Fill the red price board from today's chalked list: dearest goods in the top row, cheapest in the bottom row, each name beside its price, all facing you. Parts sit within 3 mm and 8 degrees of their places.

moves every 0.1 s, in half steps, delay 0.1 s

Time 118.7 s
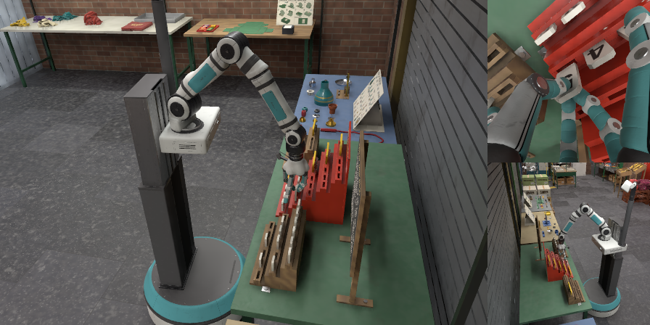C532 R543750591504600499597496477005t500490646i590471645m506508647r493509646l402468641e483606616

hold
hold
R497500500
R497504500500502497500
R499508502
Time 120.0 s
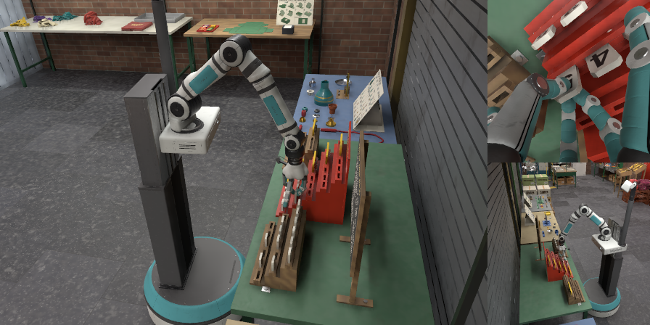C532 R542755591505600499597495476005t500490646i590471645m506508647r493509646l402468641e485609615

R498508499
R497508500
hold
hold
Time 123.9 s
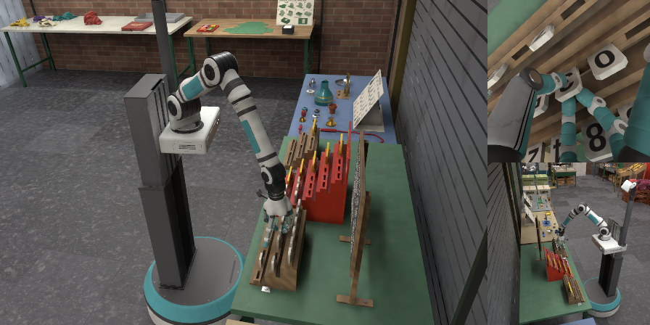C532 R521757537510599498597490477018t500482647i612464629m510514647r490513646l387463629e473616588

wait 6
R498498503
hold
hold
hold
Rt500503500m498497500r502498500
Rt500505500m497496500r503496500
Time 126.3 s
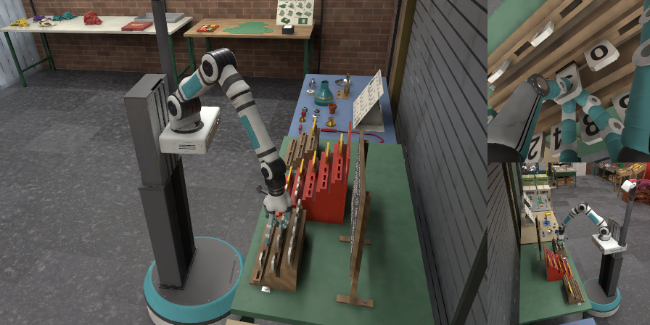C532 R522751537510599498597490476005t500490646i603467638m506509646r494509646l398467639e471613590

R505418516i495501503
R513408529i494502504
R525412548500500503500
R535426568
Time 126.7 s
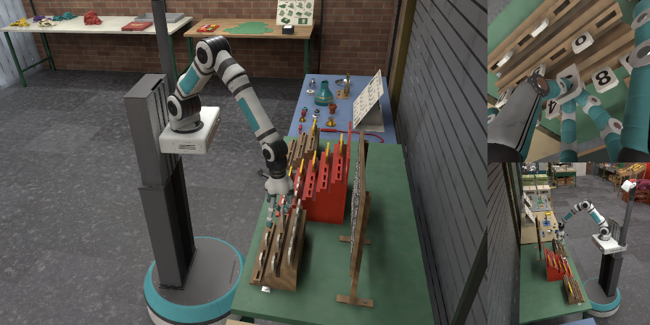C532 R524733542510599497597490477005t500490646i596469642m506509646r494509646l400467640e467604598

R542446581
R545468590502500501500
R547486594
R547500594502498501500
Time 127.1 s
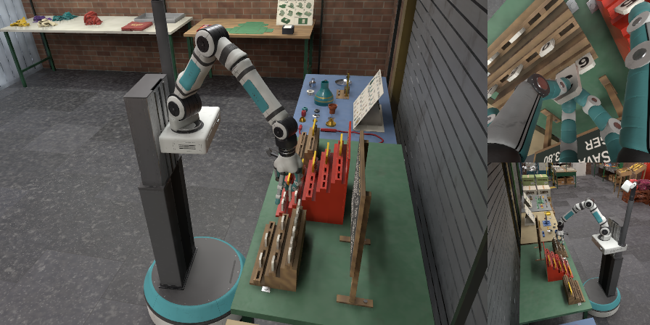C532 R534724560509600497597491476005t500490646i594470644m506509646r494509646l400467640e466597609

R547506594502498501500
R549510595502500501500
R549512595502500501500
R547512594502500501500
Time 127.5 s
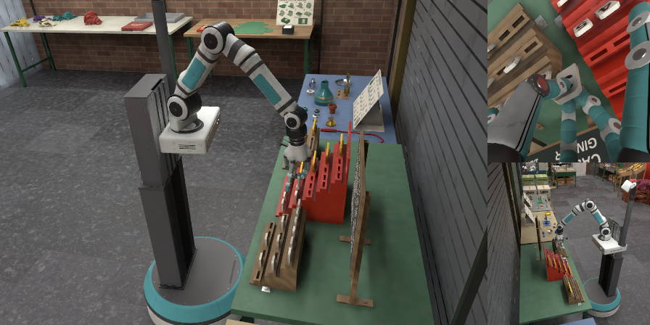C532 R544725580507600498597493477005t500490646i594470644m506509646r494509646l400467640e470597617

R549512593502500501500
R549512593502500501500
R547514592
R543518586
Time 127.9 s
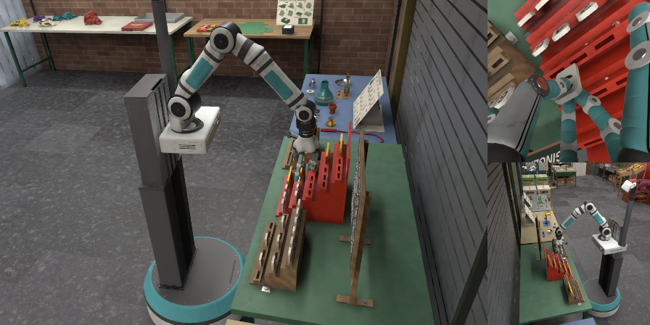C532 R555728600505600498597494477005t500490646i594470644m506509646r494509646l400467640e477599624

R537520572
R523526547502500501500
R512528524
R502526507
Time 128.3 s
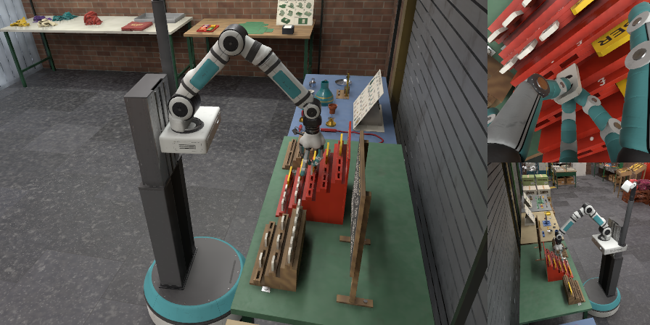C532 R562734614504600498597495477005t500490646i594470644m506509646r494509646l400467640e483603630

R498518499
R497508498
hold
hold
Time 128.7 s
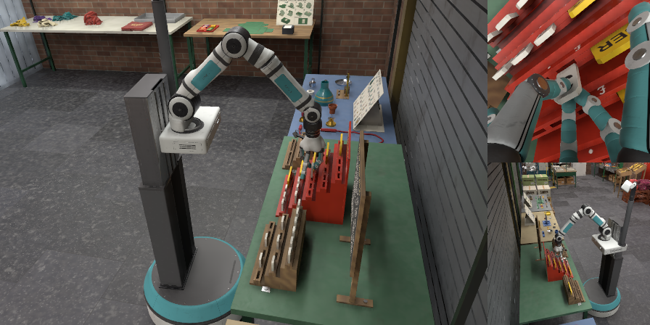C532 R563737614505600499597495477005t500490646i594470644m506509646r494509646l400467640e486605629

hold
hold
R498498496
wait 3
R497500500
R497504500498500499500
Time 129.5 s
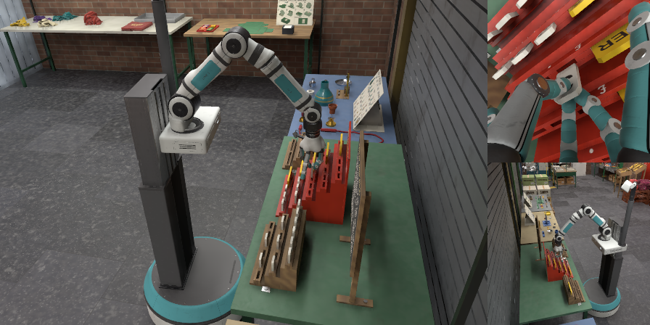C532 R563737614505600499597495477005t500490646i594470644m506509646r494509646l400467640e486605629

R497508500
R496510499498500499500
R496510499
R497510498
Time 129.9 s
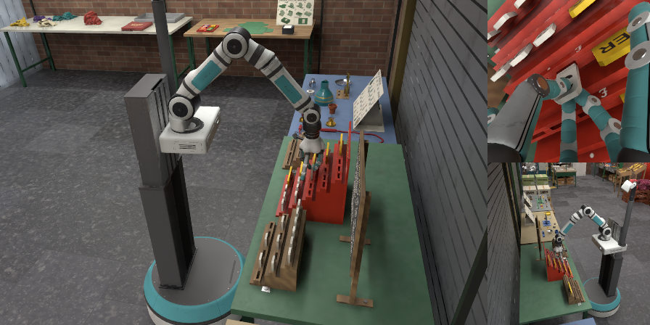C532 R562740614505600497597494477005t500490646i594470644m506509646r494509646l400467640e487606629

R498510499
R498510499t500513492m493490493r508489492
R498510499
R498510499
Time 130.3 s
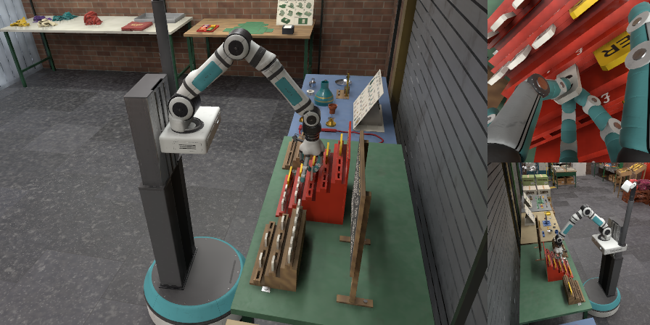C532 R562742614505600497597494477005t500490646i594470644m506509646r494509646l400467640e488607629

R497510500
R497510500
R497508498
R497504498
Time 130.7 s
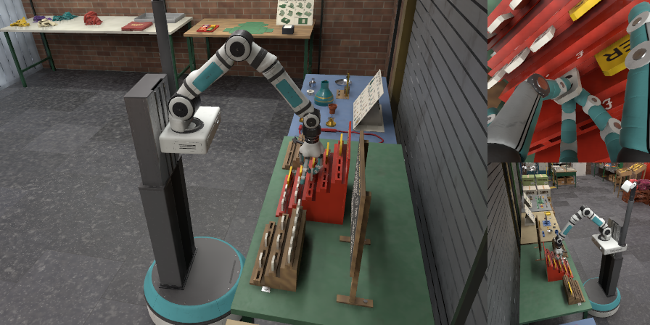C532 R562745614505600497597494477005t500490646i594470644m506509646r494509646l400467640e489608629

R498500499
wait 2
Rt500510494m495492495r506492494
Rt500503498m498497498r502497498
Rt500499500m500501500r500501500
Rm500501500
Rm500501500r499501500
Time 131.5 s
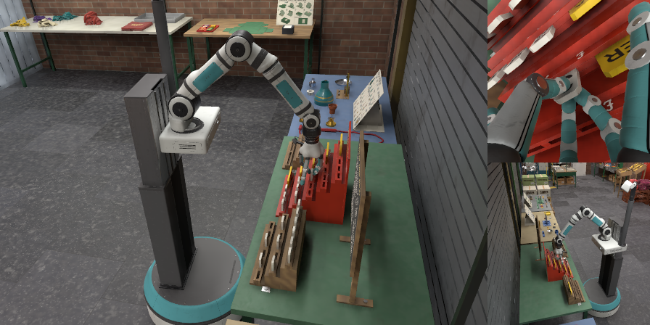C532 R562745614505600497597494477008t500488647i594470644m507510647r493510646l400467640e490609629

Rt500500499m501501500
Rt500497500m502502500r498502500
Rt500494500i506498496m503503500r497504500l496499497
Ri510496493l492497493
Rt500497500i514495490r498502500
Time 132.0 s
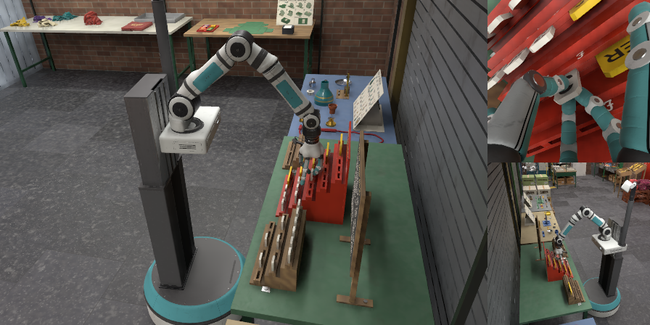C532 R562745614505600497597494477013t500485646i594470643m509512647r491512646l400467640e490609629

R498496499i511496492l494498495
R498484499i510497492m500501500l494498495
R497472498l495499496
R495462494l490497491
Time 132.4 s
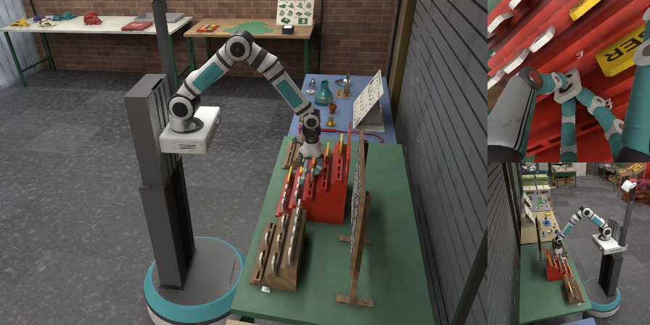C532 R563744614505600497597494477019t500482646i609464633m510514647r490514646l396466637e489608629

R492458487
R484464458i501500499l493498493
R472478430l496499496
R465488410501500498500i501500499l496499496
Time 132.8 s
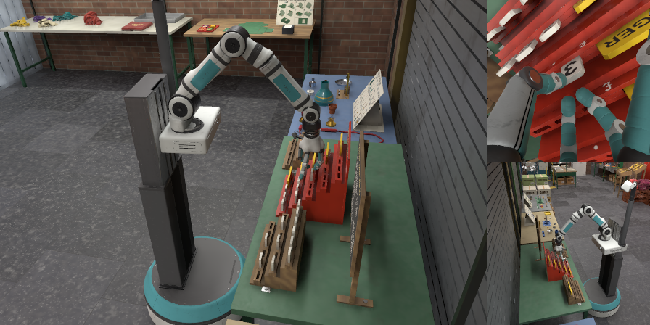C532 R561736610506600497597494477019t500482646i612464630m510514647r490514646l390464632e484604628

R463494401500500497500i502499498l496499496
R461496397
R460498399500500497500
R462498400i501500499
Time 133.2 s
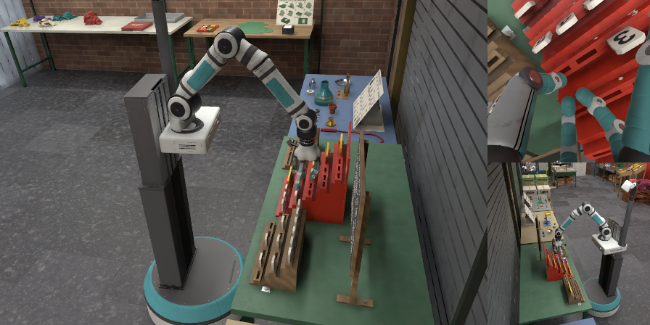C532 R554735590507600498597493477019t500482646i612464630m510514647r490514646l390464631e480603620

R462498400
R463498398498500499500
R463498398498500496500
R462500403
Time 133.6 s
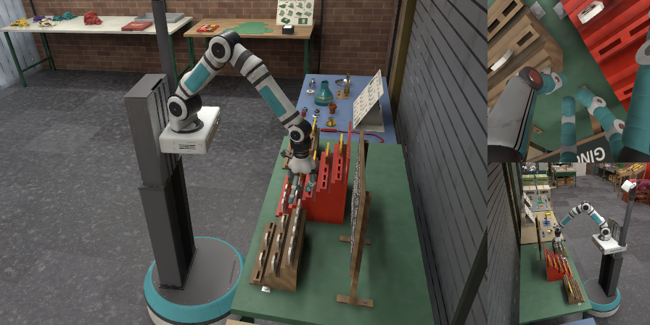C532 R546735568509600498597491477019t500482646i612464630m510514647r490514646l390464631e477604610

R465504410i502499498
R472516433
R482528457
R491530481498500499500
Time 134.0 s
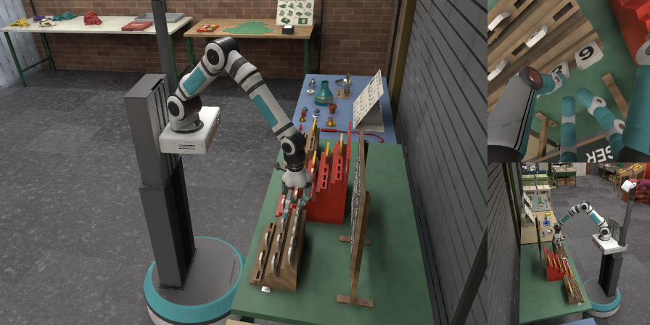C532 R539736549510599498597490477019t500482646i612464630m510514647r490514646l390464631e474607601

R498526496
R498524503
R498522503
R499512502
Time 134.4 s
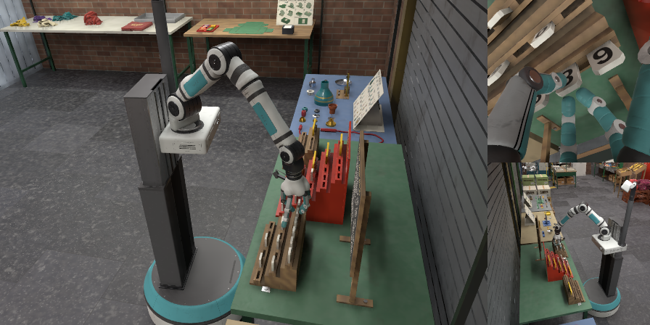C532 R538743547510599497597489477019t500482646i613463629m510514647r490514646l390464631e476611598

hold
hold
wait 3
R498498503
hold
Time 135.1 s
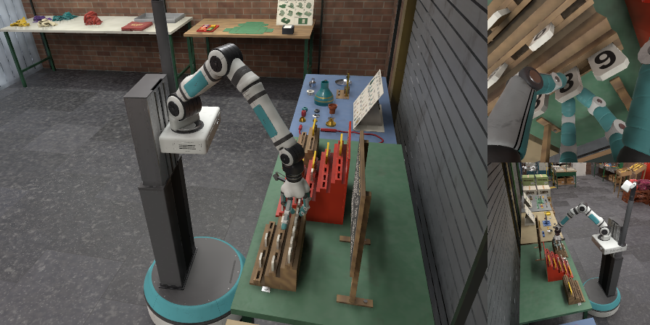C532 R538745547510599497597489477019t500482646i613463629m510514647r490514646l390464631e477612597

hold
hold
Rt500503500m498497500r502498500l498499498
Rt500505500m497495500r503496500
hold
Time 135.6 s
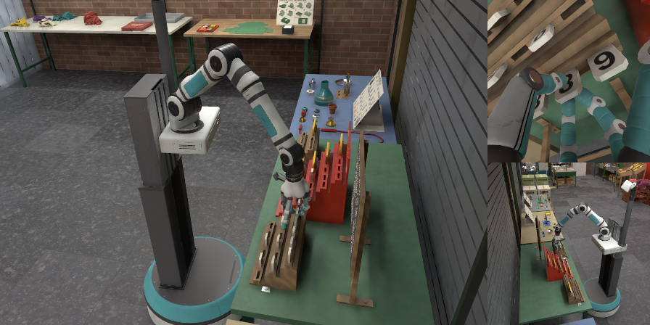C532 R538745547510599497597489477017t500484647i613463629m509513647r490513647l390464632e477611597

Rt500505500m496495499r503496500
Rt500505500m496495499r503496500
Rt500501500m497497500r503496500
Rt500503498i499500500m498497498r502498498
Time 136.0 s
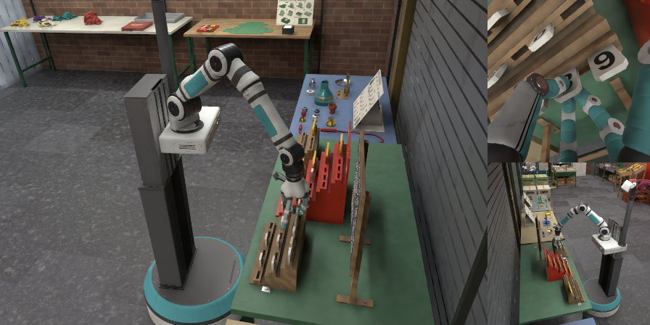C532 R538744547510599497597489477008t500488647i613463629m507509648r493510648l389464631e477611597

Rt500508495i498501502m495493495r505494495l500500499
Rt500514492i495502505m492490492r507491493l503501502
Rt500515491i494502505m492489492r508490492l506502505
R499492502i493502506m492489492l505502504
